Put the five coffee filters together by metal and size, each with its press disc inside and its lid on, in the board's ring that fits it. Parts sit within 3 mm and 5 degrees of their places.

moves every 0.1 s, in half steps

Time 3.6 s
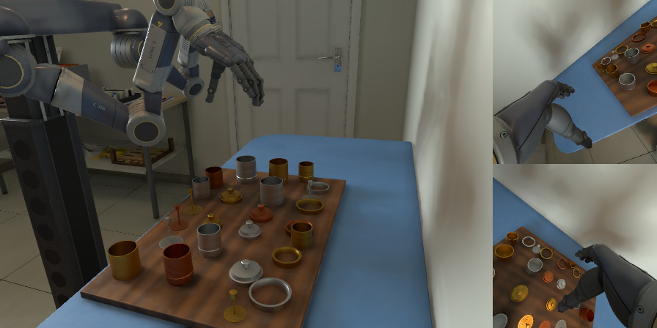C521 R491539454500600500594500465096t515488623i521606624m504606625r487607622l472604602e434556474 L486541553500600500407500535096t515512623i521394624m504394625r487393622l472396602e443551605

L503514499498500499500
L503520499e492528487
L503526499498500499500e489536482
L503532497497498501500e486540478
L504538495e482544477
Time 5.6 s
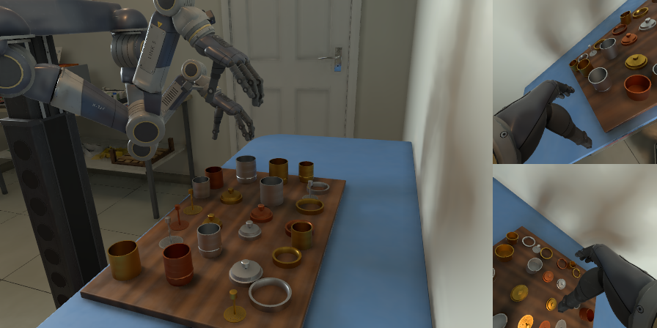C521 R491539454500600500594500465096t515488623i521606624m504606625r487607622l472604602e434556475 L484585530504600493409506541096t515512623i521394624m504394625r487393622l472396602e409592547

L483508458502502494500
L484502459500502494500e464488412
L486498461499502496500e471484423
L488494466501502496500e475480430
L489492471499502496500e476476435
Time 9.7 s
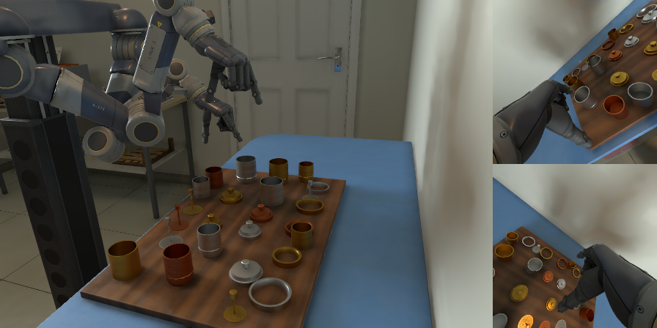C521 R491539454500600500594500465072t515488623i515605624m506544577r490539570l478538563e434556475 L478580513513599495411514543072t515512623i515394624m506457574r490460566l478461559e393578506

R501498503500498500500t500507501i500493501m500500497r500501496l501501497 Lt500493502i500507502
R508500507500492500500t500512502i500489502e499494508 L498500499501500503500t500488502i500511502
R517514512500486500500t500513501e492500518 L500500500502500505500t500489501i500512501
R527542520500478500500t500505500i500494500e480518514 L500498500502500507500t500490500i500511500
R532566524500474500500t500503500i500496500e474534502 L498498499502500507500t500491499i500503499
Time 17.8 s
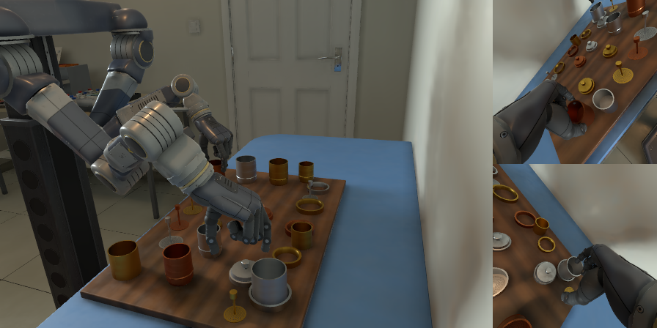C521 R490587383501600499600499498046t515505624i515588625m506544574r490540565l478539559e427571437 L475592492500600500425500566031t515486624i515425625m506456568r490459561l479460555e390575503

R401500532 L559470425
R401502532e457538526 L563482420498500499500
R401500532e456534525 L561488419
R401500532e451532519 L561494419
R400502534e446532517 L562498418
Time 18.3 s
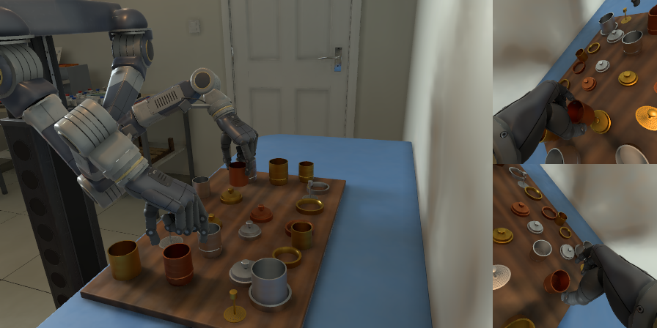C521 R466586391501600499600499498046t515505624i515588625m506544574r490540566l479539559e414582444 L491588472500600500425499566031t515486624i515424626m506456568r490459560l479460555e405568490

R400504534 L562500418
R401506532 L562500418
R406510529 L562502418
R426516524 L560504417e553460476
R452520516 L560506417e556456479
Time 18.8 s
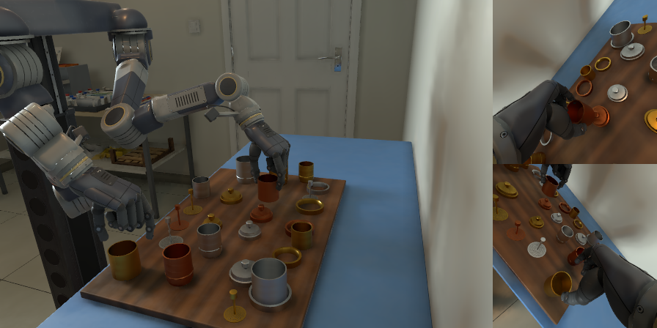C521 R439589399501600500600499498046t515505624i515588625m506544574r490540566l479539559e396590448 L510589448500600501425499566031t515486624i515424626m506456568r490459560l479460555e420558482

R478514509 L560510417
L556516422
L541526442
R499500502 L522530465
L506518483
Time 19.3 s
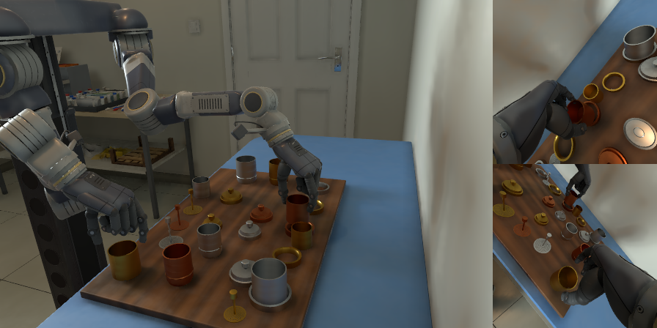C521 R436591400500600500600500498046t515505624i515588625m506544574r490540566l479539559e391591449 L524594431500600501425499566031t515486624i515424626m506456568r490459560l479460555e436550481

hold
R497498503
L496500501
hold
hold
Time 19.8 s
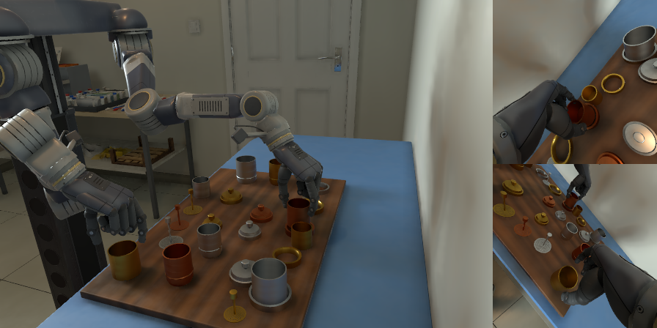C521 R436591400500600500600500498046t515505624i515588625m506544574r490540566l479539559e391591449 L524595430500600500425500566031t515486624i515424626m506456568r490459560l479460555e436550481

hold
hold
L499498504
hold
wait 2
L501500503
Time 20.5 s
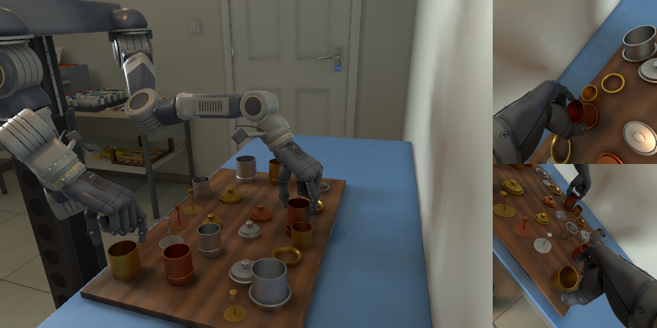C521 R436591400500600500600500498046t515505624i515588625m506544574r490540566l479539559e391591449 L524595430500600500425500566031t515486624i515424626m506456568r490459560l479460555e436550481

L503506503
L503510503
L499512502
L497516501
L497518503
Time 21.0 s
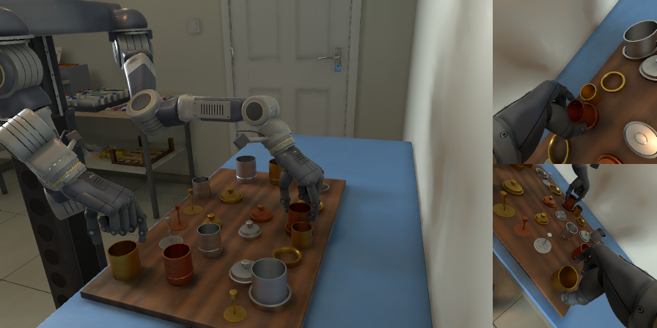C521 R436591400500600500600500498046t515505624i515588625m506544574r490540566l479539559e391591449 L524598430500600500425500566031t515486624i515424626m506456568r490459560l479460555e436551482

L499512504
hold
hold
hold
Le506508506
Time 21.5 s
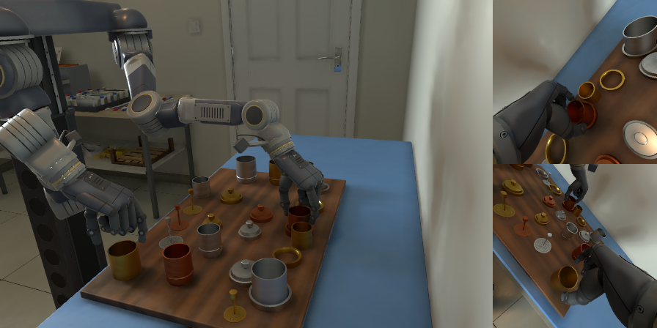C521 R436591400500600500600500498046t515505624i515588625m506544574r490540566l479539559e391591449 L524600430500600500425500566031t515486624i515424626m506456568r490459560l479460555e436552482

L499498502e513520517
Le518526523
Le519526525
Le519524525
Le519520525
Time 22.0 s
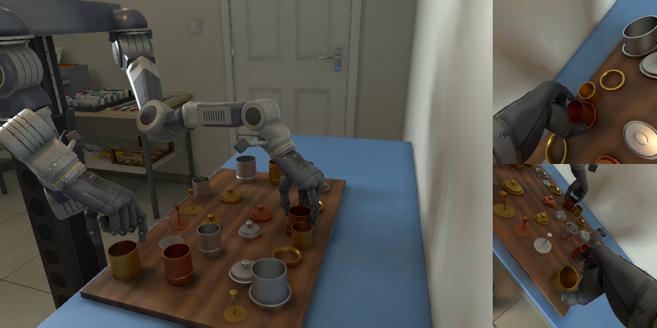C521 R436591400500600500600500498046t515505624i515588625m506544574r490540566l479539559e391591449 L525600430500600500425500566031t515486624i515424626m506456568r490459560l479460555e440559488

Le521518526
Le523516527
Le521514524
L499500504
hold
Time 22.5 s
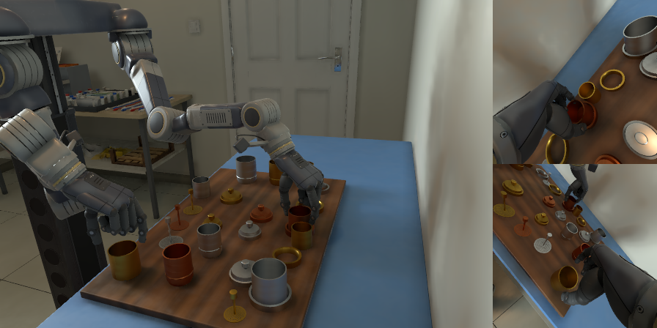C521 R436591400500600500600500498046t515505624i515588625m506544574r490540566l479539559e391591449 L525600430500600500425500566030t515486624i515424626m506456568r490459560l479460555e445563494

hold
R499522502t500508500i500491500 L499498502t500498500i500503500
R502542501t500512500i500487500 Lt500501500i500501500
R499538502t500511500i500489500 Lt500502500i500498500
R499522502t500499500i500499500 L499496504t500503500i500497500
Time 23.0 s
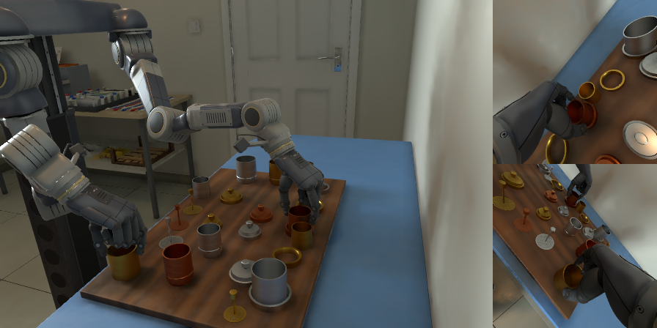C521 R436598400500600500600500498034t515513625i515579625m506544574r490540566l479539559e382592450 L524600430500600500425500566033t515488624i515423626m506456568r490459560l479460555e445563494

R499510502t500501500i501497500m500500499r500501498l500500499 Lt500504500i500496500
Rm500500497r500500497l501500497 L497492503t500505500i500493500m500500502r500500501l500500501
Rt500505500i500496500r500500497 L492474506t500502500m500500504r500500502l500501502
R499494504t500506500i500496500m500500497r500500497l501500498 L485454514m500500504l500501503
R502474505m500500497l500501498 L464450532500502500500m500500503r500500502
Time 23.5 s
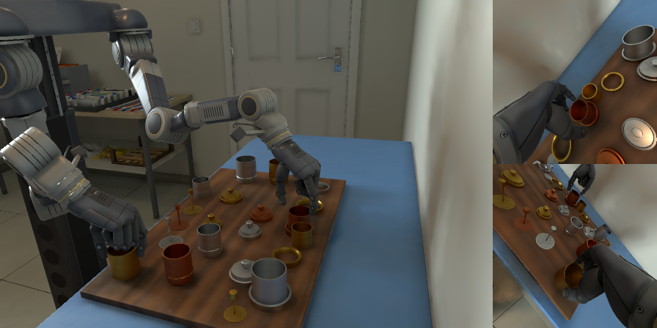C521 R436598400500600500600500498033t515513625i515579626m506544570r490540562l479539556e381592451 L522593432500600500425501566040t515491624i515416626m506457572r490459562l478461557e443563494

R509450510i500495499r500501498 L440458551500506500500m500500502r500500502l500500502
R533438522 L430470563499506502500r500500502
R559438537m500500499e588480502 L427480566501506503500m500500501r500500502l501500502
R575450547 L425488565501506503500
R582466551 L424494567502506501500r500501501
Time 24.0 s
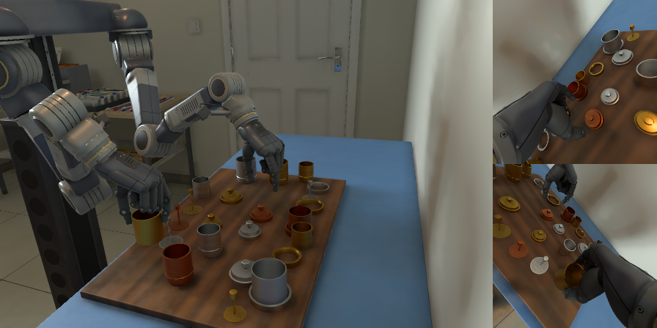C521 R451584408500600500600500498033t515513625i515578625m506544568r490541561l479540555e400588451 L503587449500600499429501570040t515491624i515415626m506457574r490459565l479461560e432576501

R586480552 L422498567502506501500r500501501
R588486553 L422498567499506502500
R588492553 L424500567499506502500
R589496554 L425502565501508503500
R589496554 L423504565501506503500
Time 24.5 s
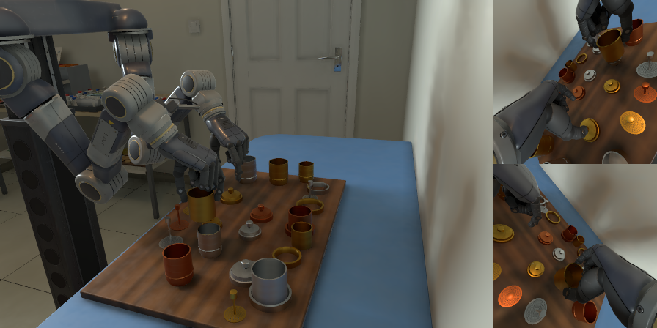C521 R475581422499600500600501498033t515513625i515578625m506544568r490541561l479540555e409584455 L482587466500600499433501574040t515491624i515415626m506457574r490460566l479461560e420587517

R588496553e533478526 L423508565502506501500
R586498552e533476526 L425512565502506501500
R586498552e535474520 L428516562501506503500
R588498551e536472519 L447524545
R588498551 L468530527499502502500
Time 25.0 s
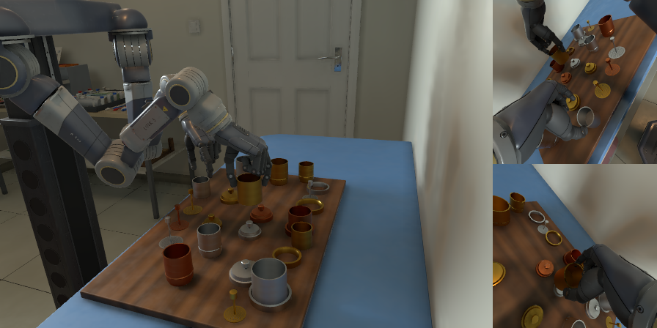C521 R500581437499600500600501498033t515513625i515578625m506544568r490541561l479540555e419577462 L465591481500600500436500577040t515491624i515415626m506457574r490460566l479461560e411592541

R588500551 L485520512
R586504550
R586508550
R585514548
R581528547
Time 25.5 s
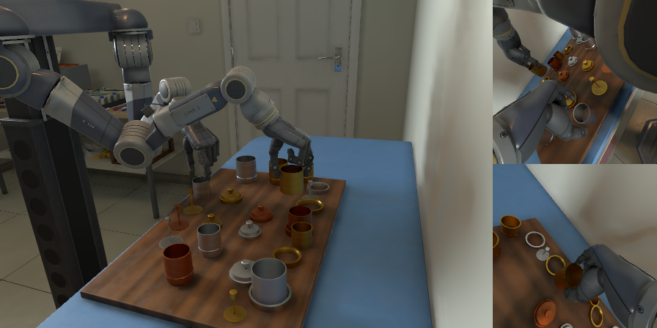C521 R525584451499600500600501498033t515513625i515578625m506544568r490541561l479540555e430566464 L464593482499600500437500577040t515491624i515415626m506457574r490460566l479461560e410592546

R572542542
R546548526
R520546511
R504528501
R499508497
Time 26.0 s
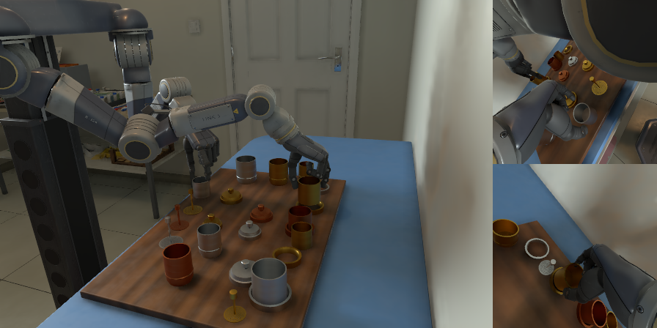C521 R534594456500600500600500498033t515513625i515578625m506544568r490541561l479540555e433562464 L464593482499600500437500577040t515491624i515415626m506457574r490460566l479461560e410592546

hold
hold
hold
hold
hold
R497498497 L497500497
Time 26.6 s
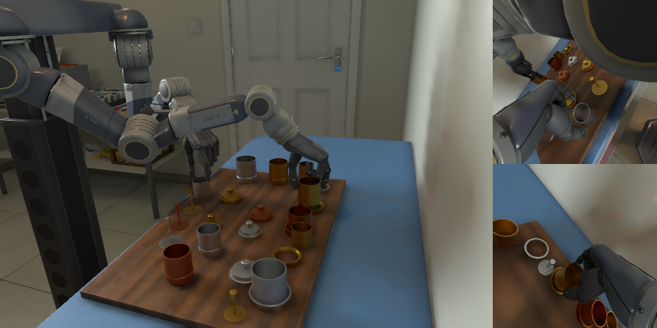C521 R534594456500600500600500498033t515513625i515578625m506544568r490541561l479540555e433563464 L464593482499600500437500577040t515491624i515415626m506457574r490460566l479461560e410592546

hold
hold
L498500499
hold
R498500499
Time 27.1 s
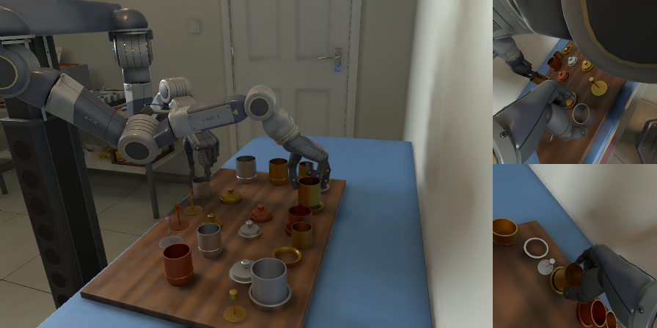C521 R534594456500600500600500498033t515513625i515578625m506544568r490541561l479540555e433563463 L464593482499600500437500577040t515491624i515415626m506457574r490460566l479461560e410592546

R498504499
R501508498
R501510498
R498512499
R496516501
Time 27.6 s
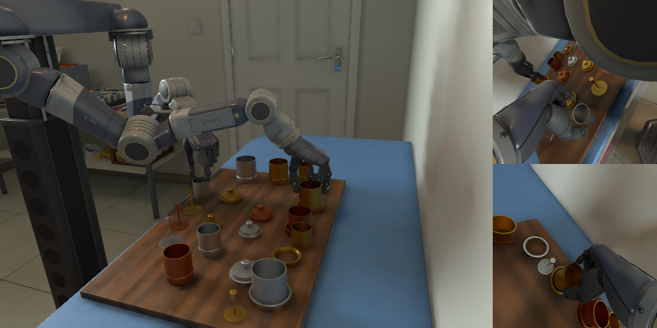C521 R534596455500600500600500498033t515513625i515578625m506544568r490541561l479540555e433563463 L464593482499600500437500577040t515491624i515415626m506457574r490460566l479461560e410592546

R497518501
R498512499
hold
hold
R498500499t500504499i501496500 L500522500501500498500t500496500i500503500
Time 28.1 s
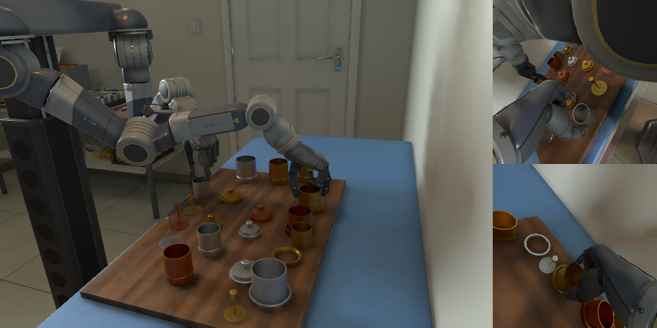C521 R534599455500600500600500498033t515513625i515578625m506544568r490541561l479540555e433564463 L464593482499600500437500577040t515491624i515415626m506457574r490460566l479461560e410592546

R498498499t500501500i500499500 L500542500t500488500i500511500
Rt500499500i500501500 L497536501i500511500
Rt500498500i500502500 L497522501t500490500i500506500
R498496499t500497500i500503500 Lt500499499i500503499m500500499r500500499l500500499
R496490499t500496500i500504500 L498502499i500504499m500500497r500500497l500500497
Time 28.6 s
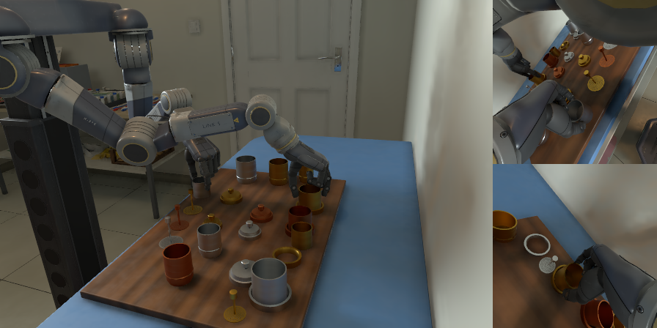C521 R534599455500600500600500498037t515510625i515581625m506544568r490541561l479540555e433564463 L464601482500600500437500577027t515482625i515424626m506457574r490460566l479461560e408592554

R491472495t500496500i500506500m500500503r500500502l500500502 Lt500497499i500507499
R482454490m500500505r500499503e501496509 L498496499t500495500i500505500m500500497r500500497l500500497
R459448471 L504476499m500500497r500499498
R434454452m500500503r500500502l500500502 L517456499l500499498
R420468443r500500502 L545452498500498500500m500500498r499499498
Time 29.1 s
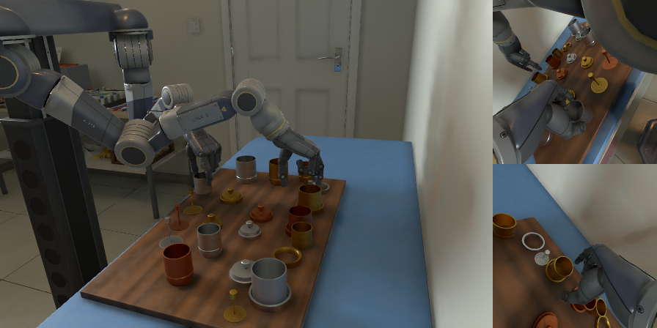C521 R526588449501600500600499498043t515507625i515586625m506544573r491540564l479540557e430567464 L466596482500600500437500577027t515483624i515425626m506457569r491459562l479461556e410592548

R417478440m500500501 L575458498502496501500i501505499
R416488438r500500501l500499501 L589470499502494501500
R416494438 L596482499500494500500e542480409
R415496439 L595490501499494497500e545476422
R413496439 L595494501501494498500e551474437
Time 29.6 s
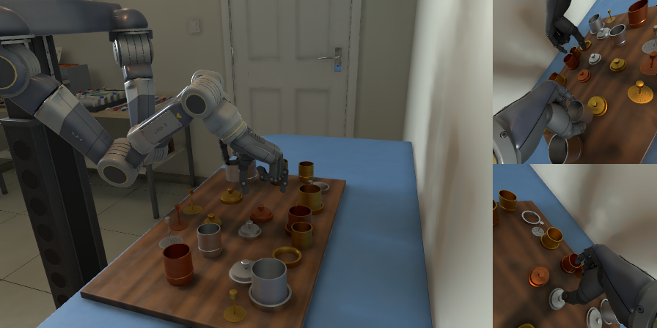C521 R503585433501600500600499498044t515506625i515586625m506544574r491540565l478539559e420577460 L490589481499600500433500574027t515483624i515425625m506457568r490459560l478460555e421588521

R413500439 L595496501501492498500e556470447
R415504439 L595498501501492498500
R415510439 L595502501501494498500
R419514441e472518484 L597502499499494497500
R441522457 L597504499499494497500
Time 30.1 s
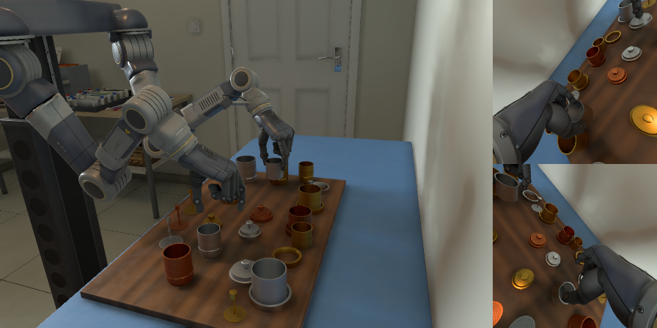C521 R480587416501600500600499498044t515506625i515586625m506544574r491540565l478539559e411583454 L517589481499600500429499570027t515483624i515425625m506457568r490459560l478460555e437579510

R465528478 L595506501501492498500
R482518490 L595512501501492498500
L589516499499494497500
L565524501499496497500
L535528501
